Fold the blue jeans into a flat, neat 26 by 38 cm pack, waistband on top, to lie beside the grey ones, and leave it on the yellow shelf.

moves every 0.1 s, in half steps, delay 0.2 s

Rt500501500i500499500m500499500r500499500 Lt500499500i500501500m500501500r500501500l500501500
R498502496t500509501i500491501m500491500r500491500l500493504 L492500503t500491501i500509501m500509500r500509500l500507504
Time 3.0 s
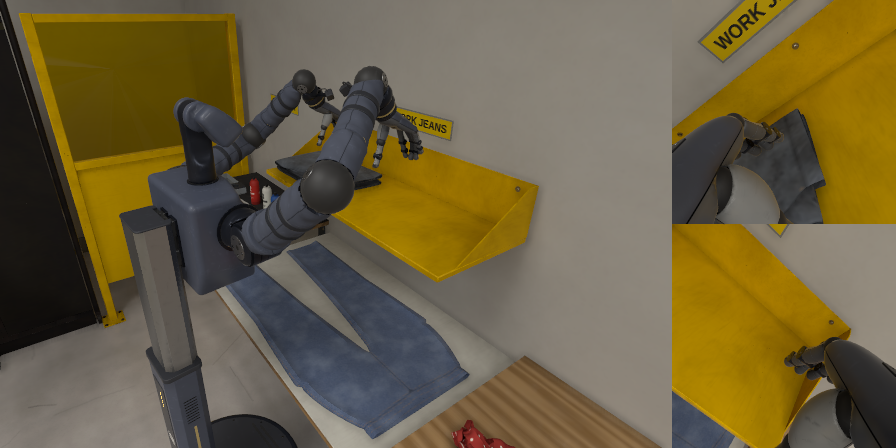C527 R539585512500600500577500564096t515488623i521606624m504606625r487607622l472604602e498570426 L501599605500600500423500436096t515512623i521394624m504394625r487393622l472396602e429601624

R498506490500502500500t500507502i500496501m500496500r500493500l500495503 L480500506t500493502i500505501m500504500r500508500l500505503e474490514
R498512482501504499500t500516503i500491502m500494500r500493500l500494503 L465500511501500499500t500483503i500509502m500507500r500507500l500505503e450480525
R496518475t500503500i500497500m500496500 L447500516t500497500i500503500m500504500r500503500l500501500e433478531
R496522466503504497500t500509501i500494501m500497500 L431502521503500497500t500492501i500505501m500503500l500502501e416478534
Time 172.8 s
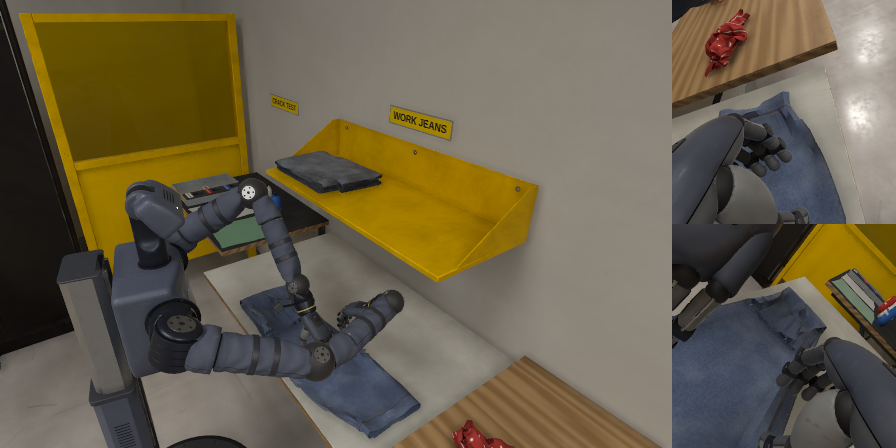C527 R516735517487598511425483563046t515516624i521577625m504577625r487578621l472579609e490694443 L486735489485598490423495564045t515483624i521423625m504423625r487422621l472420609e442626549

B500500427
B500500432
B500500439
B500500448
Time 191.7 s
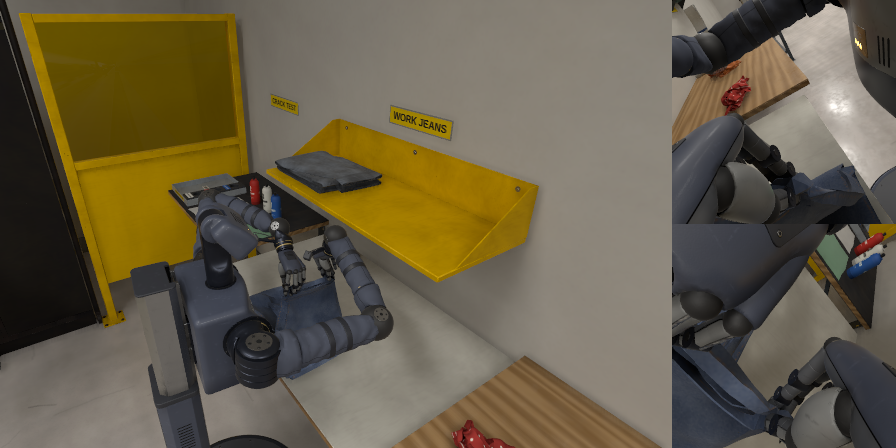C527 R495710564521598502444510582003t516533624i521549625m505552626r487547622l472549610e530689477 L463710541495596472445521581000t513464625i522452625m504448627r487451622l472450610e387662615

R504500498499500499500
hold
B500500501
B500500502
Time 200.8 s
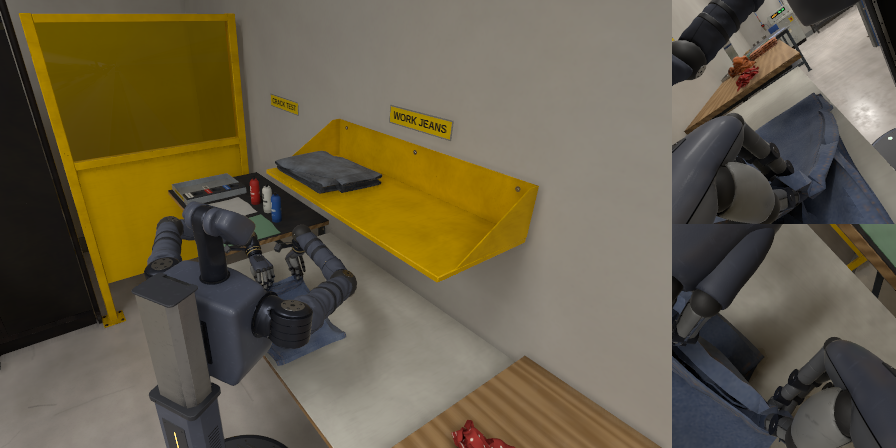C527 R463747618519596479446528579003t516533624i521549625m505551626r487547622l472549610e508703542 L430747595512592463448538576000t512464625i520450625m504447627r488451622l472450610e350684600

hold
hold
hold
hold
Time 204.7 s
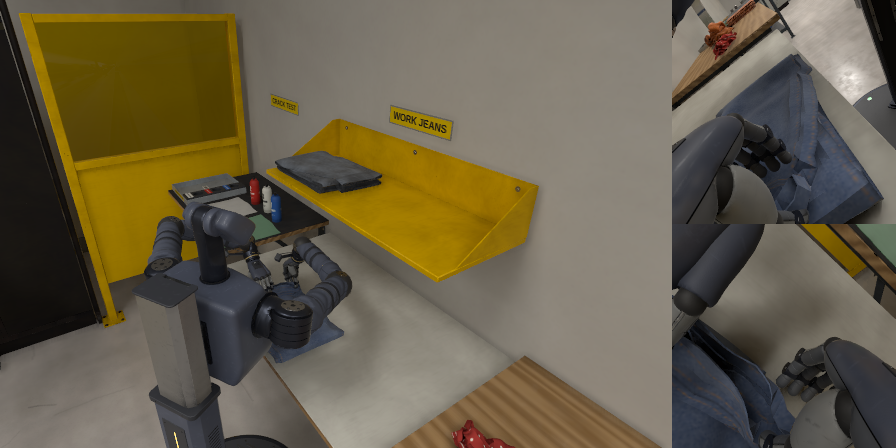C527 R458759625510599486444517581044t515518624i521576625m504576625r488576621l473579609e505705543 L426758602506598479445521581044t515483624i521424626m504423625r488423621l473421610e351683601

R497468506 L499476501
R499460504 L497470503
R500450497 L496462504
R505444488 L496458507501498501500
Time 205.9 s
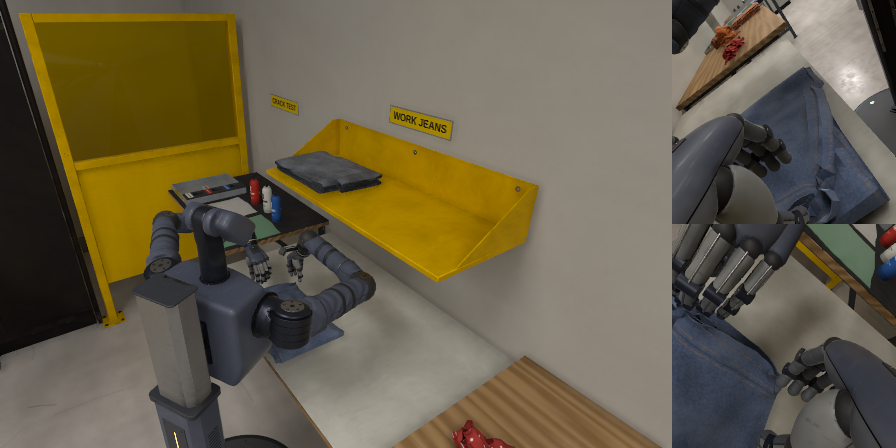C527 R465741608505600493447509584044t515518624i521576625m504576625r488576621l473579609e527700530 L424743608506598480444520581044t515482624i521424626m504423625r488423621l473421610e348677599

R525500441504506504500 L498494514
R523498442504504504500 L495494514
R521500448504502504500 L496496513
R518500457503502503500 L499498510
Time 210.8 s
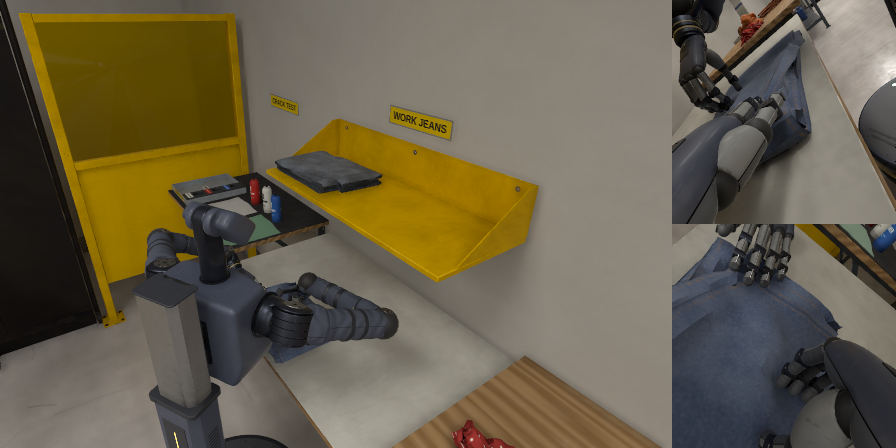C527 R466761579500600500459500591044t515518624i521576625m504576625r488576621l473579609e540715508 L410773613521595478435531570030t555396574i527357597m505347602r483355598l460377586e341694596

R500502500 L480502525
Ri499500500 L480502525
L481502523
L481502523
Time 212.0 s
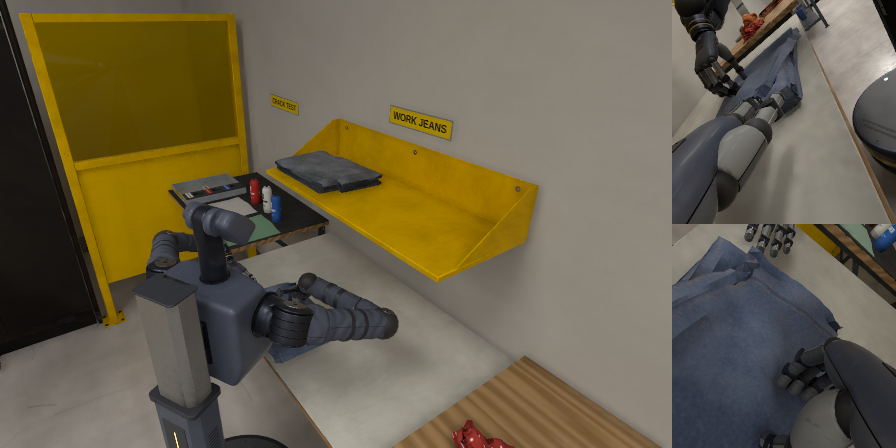C527 R466761579500600500459500591043t515518624i521576625m504576625r488576621l473579609e540716508 L399771628521595478435531570029t555396574i527357597m504347602r482355597l460377586e345695598

L499470504
L501472501
L500478500
L501484501
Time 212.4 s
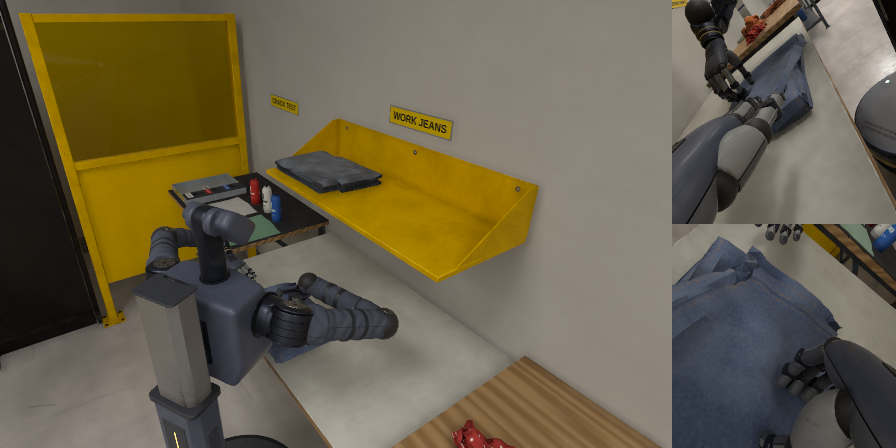C527 R466761579500600500459500591043t515518624i521576625m504576625r488576621l473579609e540715508 L399765629521595478435531570029t555396574i527357597m504347602r482355598l460377586e344692598

L501490501
L500494500
hold
hold
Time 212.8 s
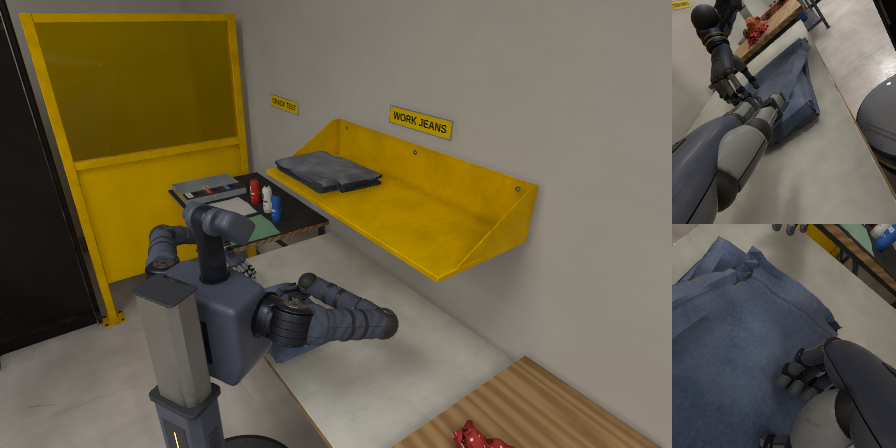C527 R466761579500600500459500591043t515518624i521576625m504576625r488576621l473579609e540715508 L399761629521595478435530570029t555396574i527357597m504347602r482355598l460377586e343690598

hold
Ri499500500
Le494518497
Le488532492
L500500500e490534493
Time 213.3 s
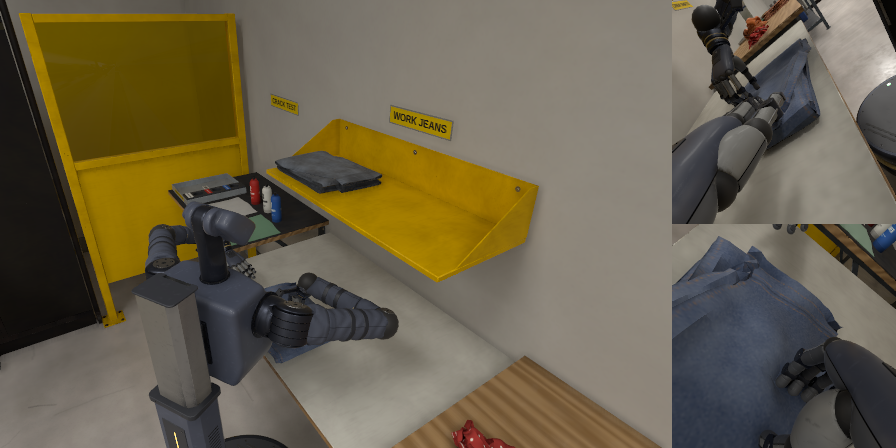C527 R466761579500600500459500591044t515518624i521576625m504576625r488576621l473579609e540716508 L399761629521595478435530570029t555396574i527357597m504347602r482355598l460377586e342691597

Le493530493
Ri501500500 Le493532490
Le495530493
Le498532493
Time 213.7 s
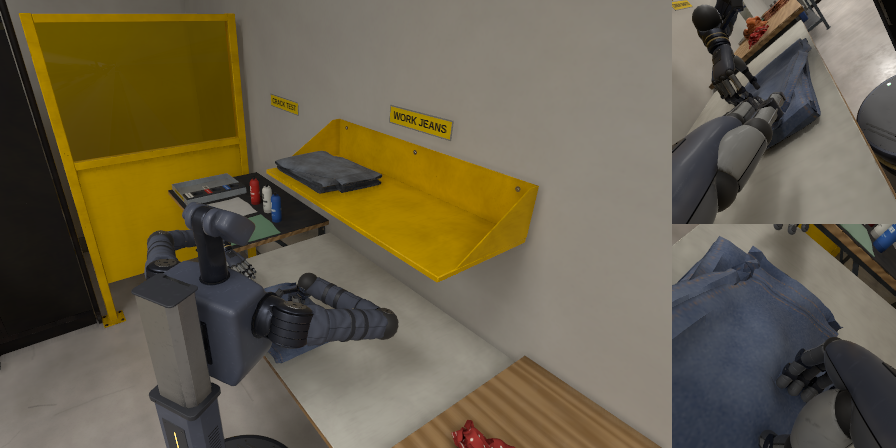C527 R466761579500600500459500591044t515518624i520576625m504576625r488576621l473579609e540716508 L399761629521595478435530570029t555396574i527357597m504347602r482355598l460377586e341697596

Le498534490
Le501532493
Le501534490
Le504532493
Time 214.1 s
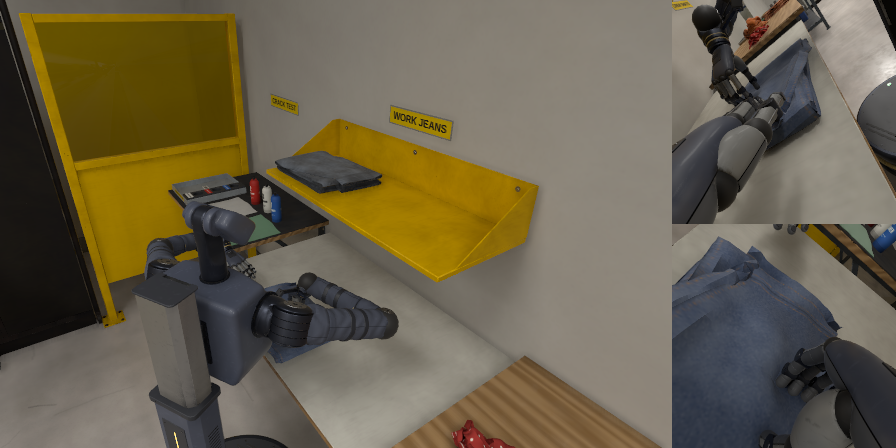C527 R466761579500600500459500591044t515518624i521576625m504576625r488576621l473579609e540715507 L399761629521595478435530570029t555396574i527357597m504347602r482355598l460377586e340703594

Le505530494
Le507530493
Le511536491
Le512534492
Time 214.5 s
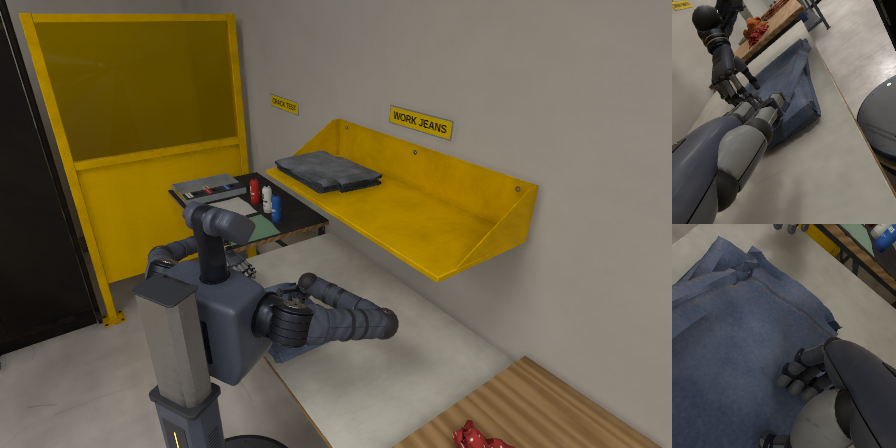C527 R466761579500600500459500591044t515518624i521576625m504576625r488576621l473579609e540716508 L399761629521595478435530570029t555396574i527357597m504347602r482355598l460377586e341712592

Le515534492
Rt500498500i500502500m500502500r500502500l500501500 Le517534491
R500494497500502500500t500496500i500505500m500504500r500505500l500504500 L499494499500498500500
R500486497500506500500i500506500 L494486497500492503500
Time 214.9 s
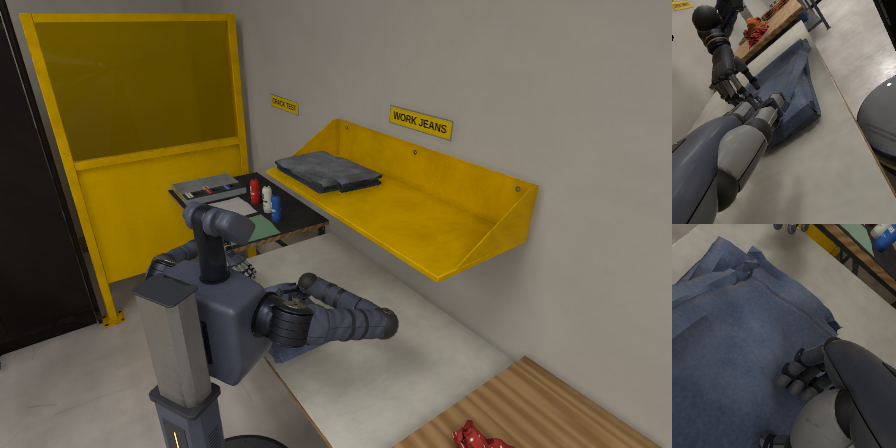C527 R466761579500600500459500591044t515518624i521576625m504576625r488576621l473579609e540715508 L399761629521595478435531570029t555396574i527357597m504347602r482355598l460377586e344720589

R500474497501508499500 L491478498504486504500
R498466496500512500500 L490470496504482504500
R498466493500516500500i500499500 L488468495503474506500
R498470493499520499500 L484472494502468507500
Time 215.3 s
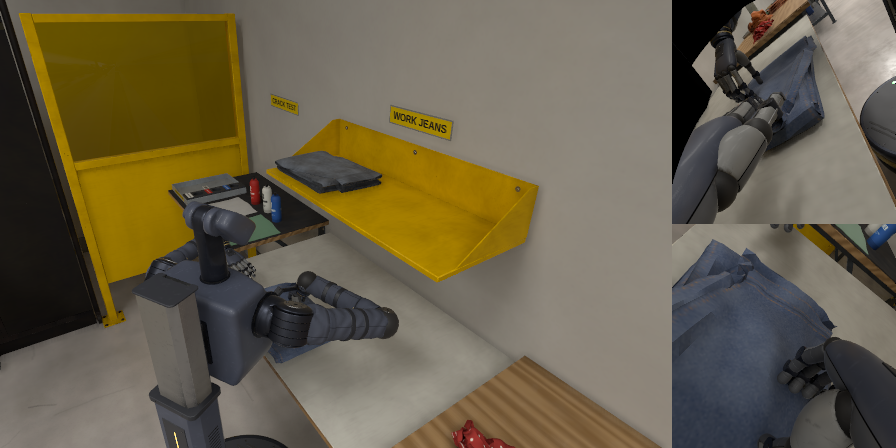C527 R466758579500600500462500593052t515514624i521582625m504580625r488581621l473583609e540715508 L398759629520596480431529567029t555396574i527357597m504347602r482355598l460377586e340719588

R497474492499524499500e496490516 L483476492502466507500
R495478490497526500500 L484478494500466508500
R495480490497526500500 L484480494499466507500
R497482492497524500500 L484480494499466507500
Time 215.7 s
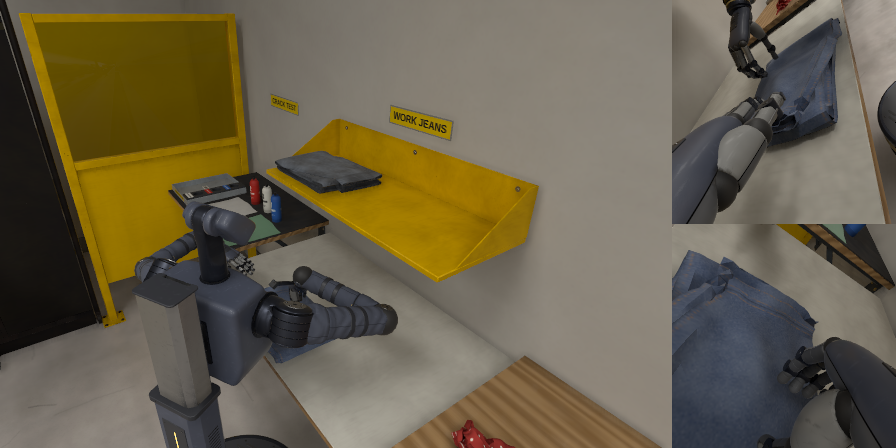C527 R465752577500600499476501597052t515514624i521581625m504580625r488581621l473583609e539713510 L395753628519597486417523550029t555396574i527357597m504347602r482355598l460377586e329716582

R495482490499524501500 L486480492499466507500
R495482490500526500500 L486482492499466507500
R494484489497526500500 L484484494499466507500
R491486489497524500500 L484484494499468510500
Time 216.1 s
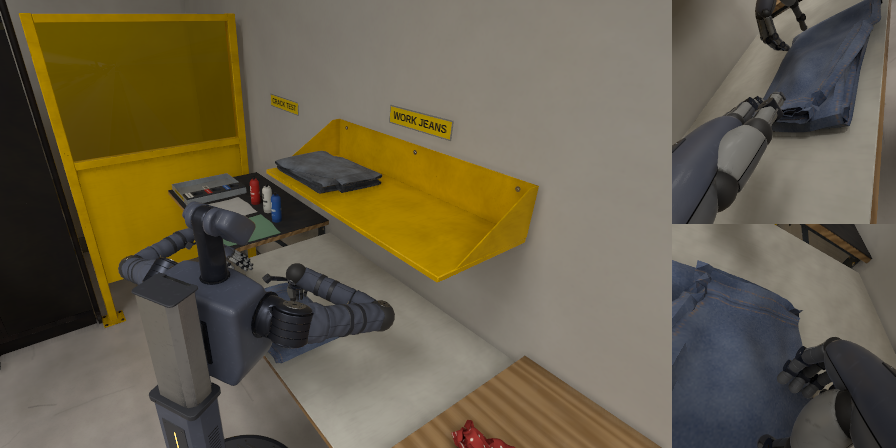C527 R465748575499600498495502600052t515514624i521581625m504580625r488581621l473583609e537713514 L391748627516598490405518527029t555396574i527357597m504347602r482355598l460377586e319710576

R491488489497524500500 L486486492499468510500
R491488489497526500500 L486486492499466507500
R491488489499526499500 L486486492499466507500
R490488488499524499500e481486529 L487488493500466508500
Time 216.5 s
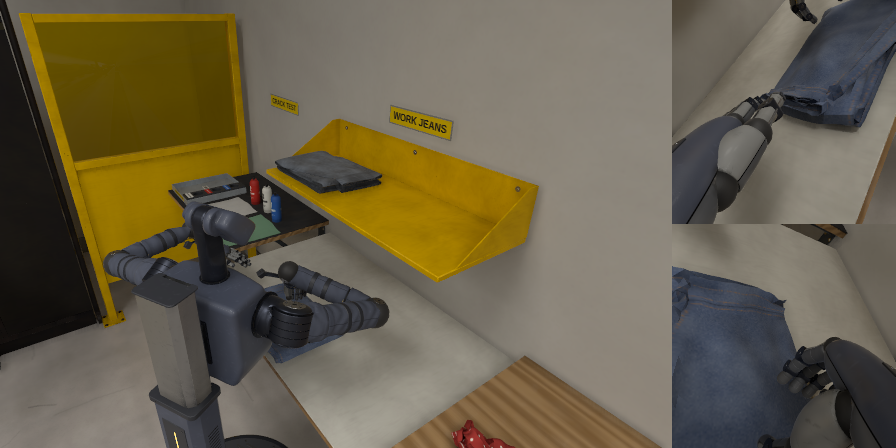C527 R463745572498600497514504599052t515514624i521581625m504580625r488581621l473583609e533714518 L388745625511599493401511502029t555396574i527357597m504347602r482355598l460377586e310701571

R490490488497524500500e486472530 L487490493500466508500
R490490488497526500500e484468532 L486490492499466507500
R488492486497526500500e481468532 L486490492499466507500
R485494486497524500500e480468530 L487492491500466508500
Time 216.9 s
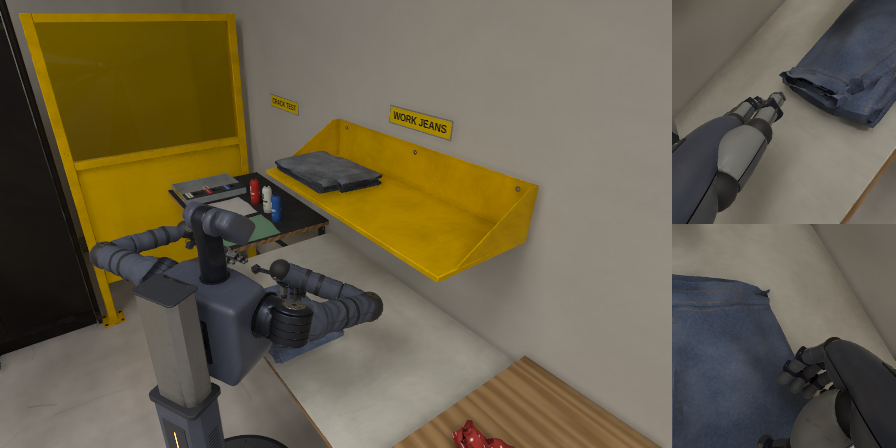C527 R460742570497600495535505594052t515514624i521581625m504580625r488581621l473583609e528709526 L384742624506600495404504473029t555396574i527357597m504347602r482355598l460377586e304686564

R485494486497524500500e478470529 L487492491500466508500
R488494486497526500500e477470528 L487492493499466507500
R490496488497522500500e480478522 L479494494497470506500e508418488
R491498492499514499500e485486516 L480496495499478504500e534364499
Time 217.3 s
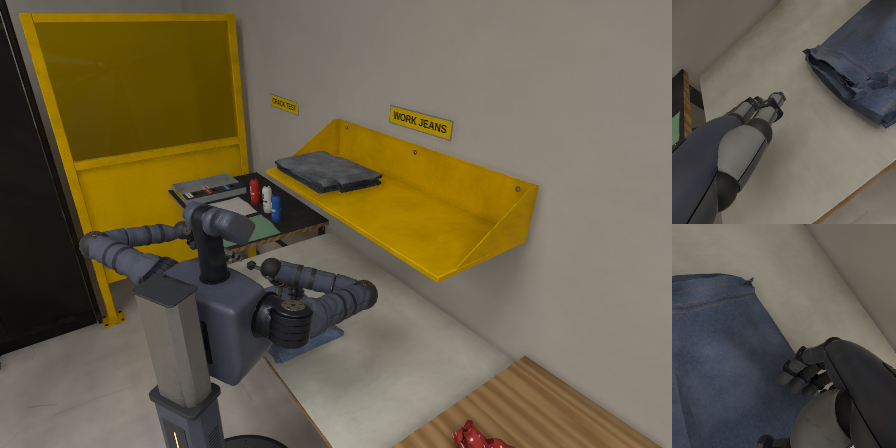C527 R458741567496600495550507586052t515514624i521581625m504580625r488581621l473583609e525704531 L382741622502600496412499452029t555396574i527357597m504347602r482355598l460377586e302677561

R494498495500510500500e489490512 L500498494500488506500e565350522
R494498495499510501500e490486510 L510500495499490504500e575378525
R494500495499510501500e490480510 L504500496499488504500e572404520
R490500493497512500500e486474515 L493500499502484504500
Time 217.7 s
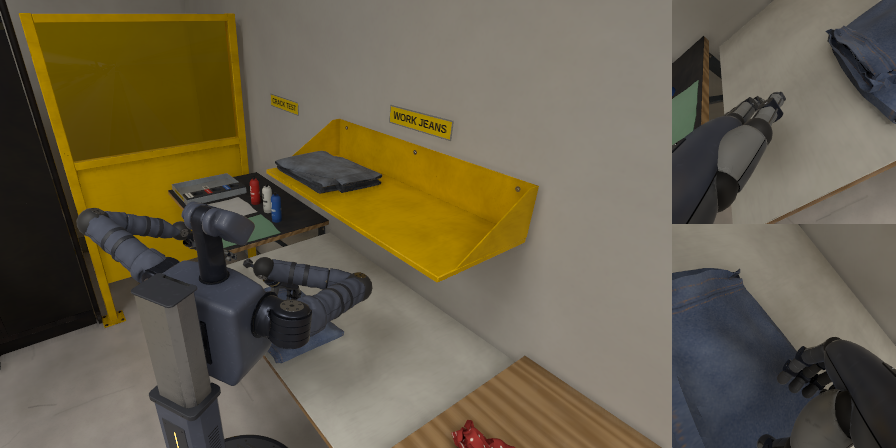C527 R456740565495600494561507579052t515514624i521581625m504580625r488581621l473583609e521700535 L379740621498600495422495438029t555396574i527357597m504347602r482355598l460377586e313647563

R487498491497514500500e485470516 L490500496502480504500
R491498492500514500500e488476513 L491500495499480504500
R495498493500510500500e488478510 L496498496499484504500
R496500496500506500500
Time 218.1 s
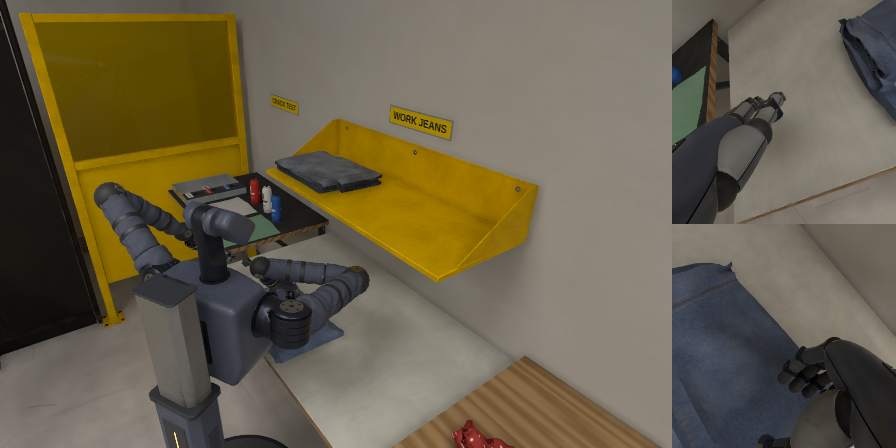C527 R453740563494600494569509572052t515514624i521581625m504580625r488581621l473583609e518694538 L378740620495600494431492428029t555396574i527357597m504347602r482355598l460377586e329630566

hold
L499500499500500500500
hold
Lr500500499
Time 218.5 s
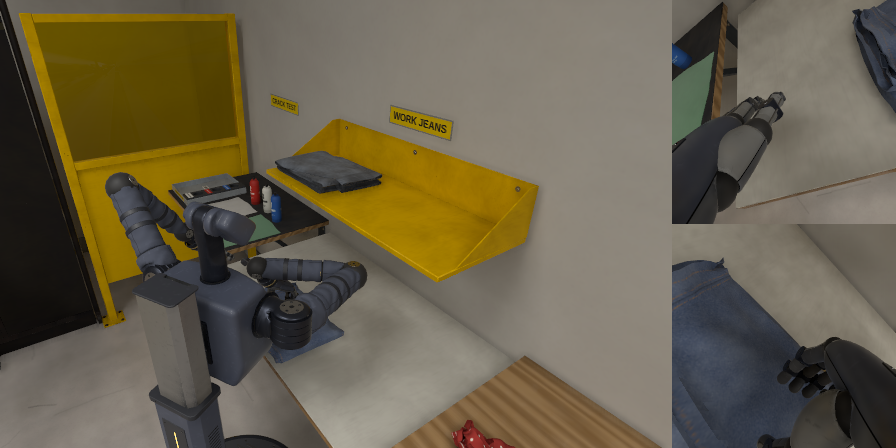C527 R453740563494600494572508569052t515514624i521581625m504580625r488581621l473583609e517693539 L377740620494600493435491424029t555396574i527357597m504347602r482355598l460377586e333628566

Lt506503502i500502503
Lt521524515i498508510m500508508r501503503
Lt519553533i496523520m500520516r502512511l502504505
Lt492579545i495531523m499530518r504527520l506510510
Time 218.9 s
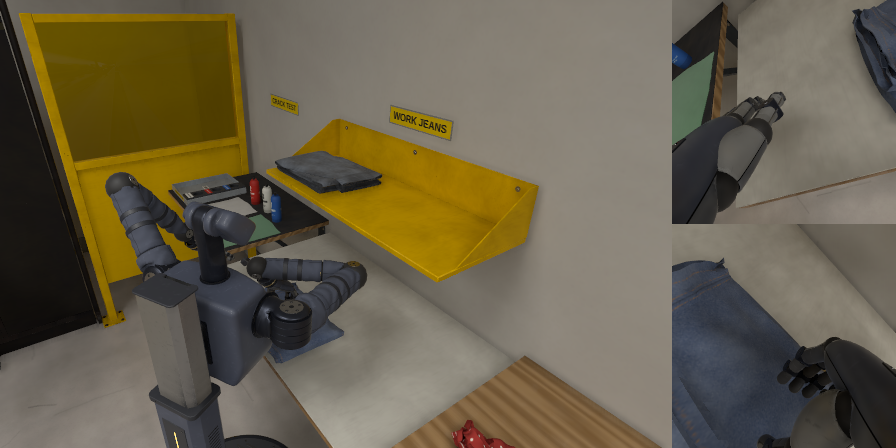C527 R453740563494600494571508569052t515514624i521581625m504580625r488581621l473583609e517693539 L377740620494600494435491424030t557397575i527357597m504347602r482355597l460377586e333628566

Lt447589535i497523515m499531514r504532519l510515514
Lt447564517i498513507m500526507l508511509
Lt462534501i499507503r502512505
Lt486514497l502505503
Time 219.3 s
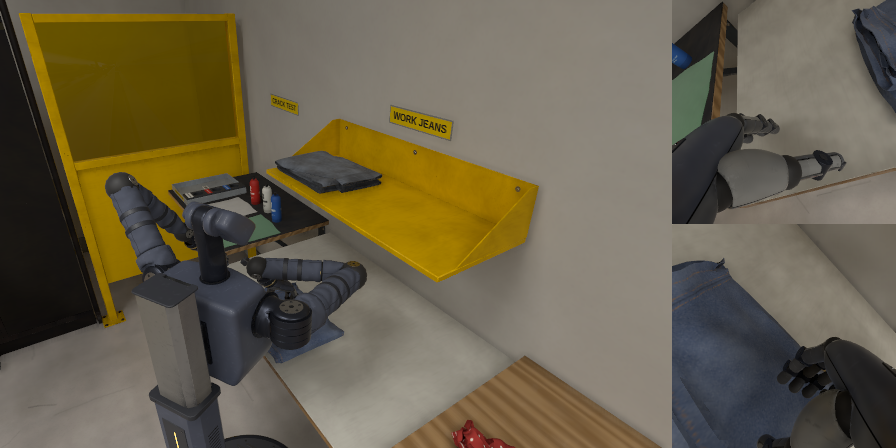C527 R453740563494600494571508570052t515514624i521581625m504580625r488581621l473583609e517693539 L377740620494600493435491424079t556476622i522387621m504378622r486381617l467387596e333628566

Lt492505498
Lm500501500 B499500495
B495500482
R501500499 Lt499501500 B491500465
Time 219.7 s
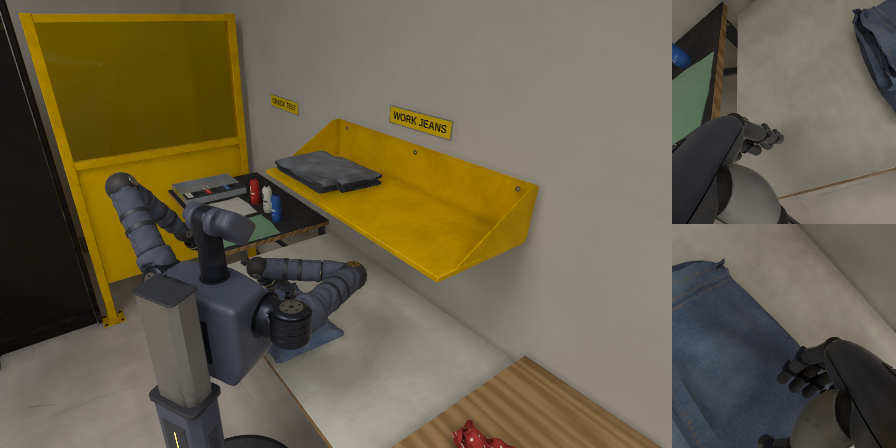C527 R453740563494600494571508570052t515514624i521581625m504580625r488581621l473583609e517693539 L377740620494600493435491424096t518511624i521396625m504393625r488393622l472398604e333628566

L503498497 B488501450
R504498496 B486501439
B483501433
L503500500 B482501431
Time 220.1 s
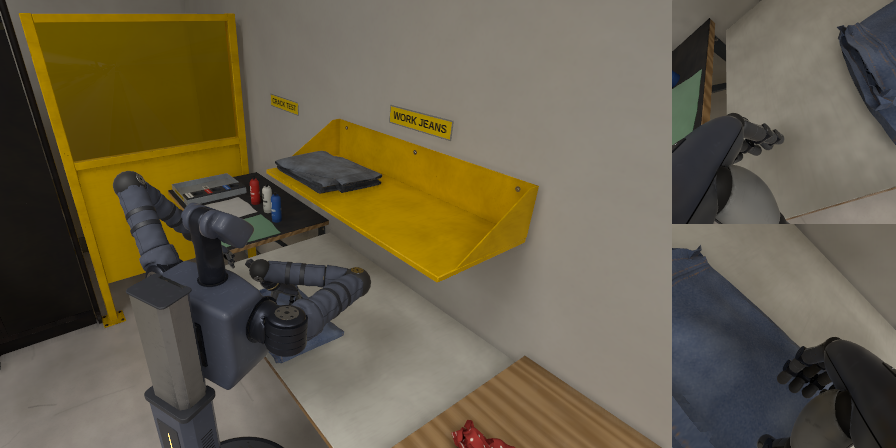C527 R460740554494600495579508561052t515514624i521581625m504580625r488581621l473583609e522693520 L392740620494600494427491432096t515512623i521396625m504394625r488393622l473399604e344628573

B483501432
B485501438
L499500501 B488501449
B491501463
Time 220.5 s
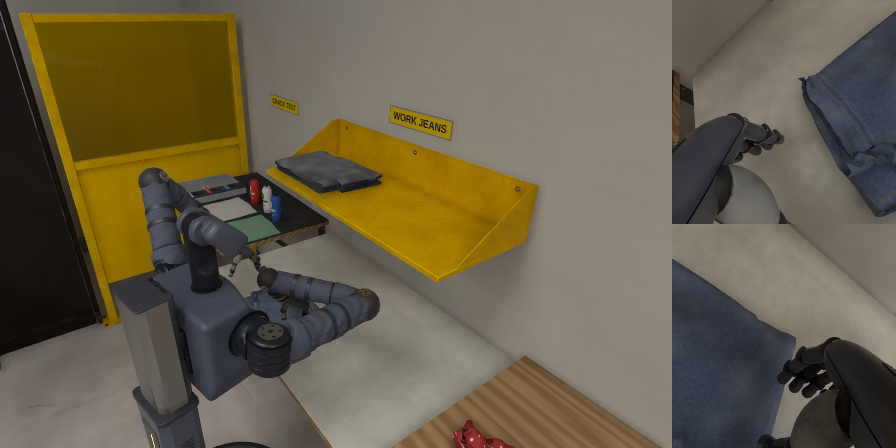C527 R469740539493600496589508546052t515514624i521581625m504580625r488581621l473583609e524693498 L414740616492600496416491447096t515512623i521396625m504394625r488393622l473399604e357628578

B495500480
R497500503 L497500500
L496500502
hold
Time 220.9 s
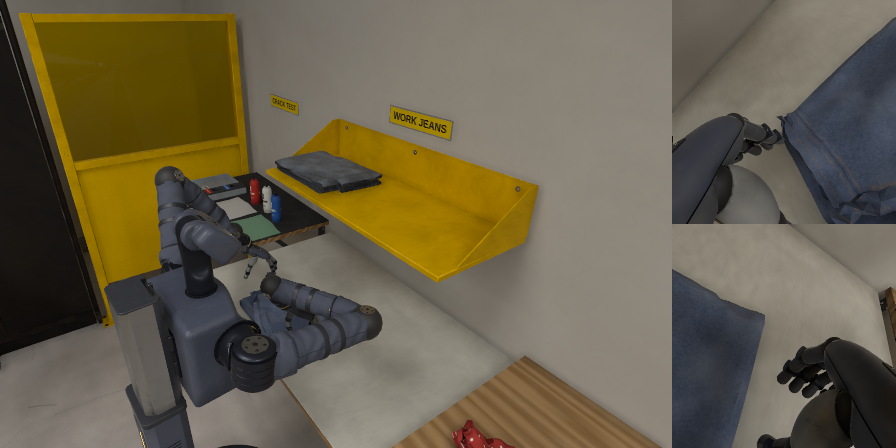C527 R474740529492600497593508535052t515514624i521581625m504580625r488581621l473583609e523693481 L428740612492600497410491457096t515512623i521396625m504394625r488393622l473399604e366628581

L500500500
hold
hold
hold
